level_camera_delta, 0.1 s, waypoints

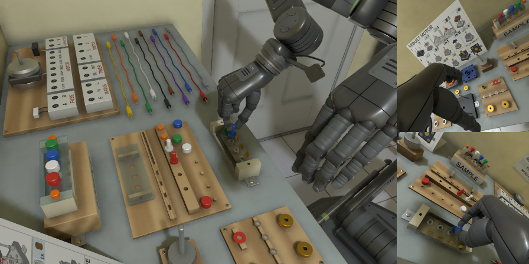R 84 443 512, -7 100 -3, -95 -7 -30, 0, tips 15 36 124, 16 55 125, 6 45 65, -10 42 57, -22 41 52. L 179 277 275, 0 100 0, 86 0 51, 96, tips 15 12 123, 21 -106 124, 4 -106 125, -13 -107 122, -28 -104 102. Camera 517, 1 67 74, 100 -2 0

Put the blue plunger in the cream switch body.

R500500500501499499500t501508497i501492497m500500500r500500500l500500500 L500500500500500500500
